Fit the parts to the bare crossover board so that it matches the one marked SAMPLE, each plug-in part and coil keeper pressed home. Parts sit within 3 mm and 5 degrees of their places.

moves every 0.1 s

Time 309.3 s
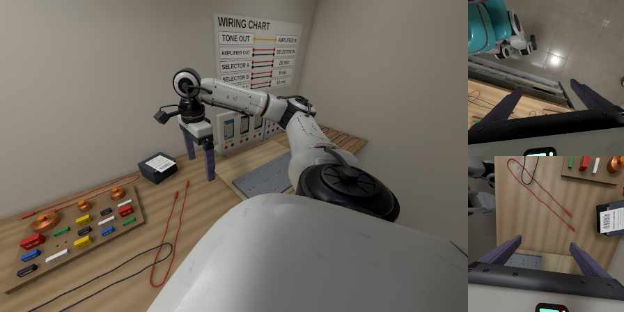C535 R472586353500600500439500579128e544541356 L421558174500600500457500410128e436525109 E436535

hold
hold
hold
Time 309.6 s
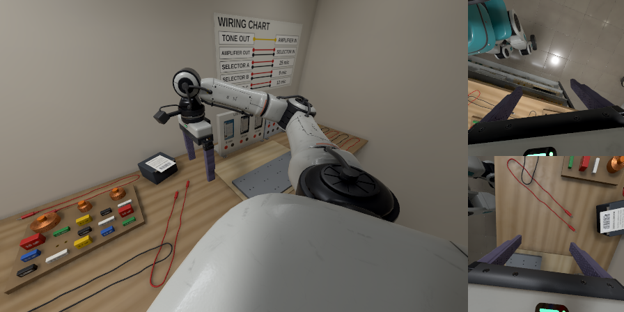C535 R472586353500600500439500579128e544541356 L421558174500600500457500410128e436525109 E436535

done
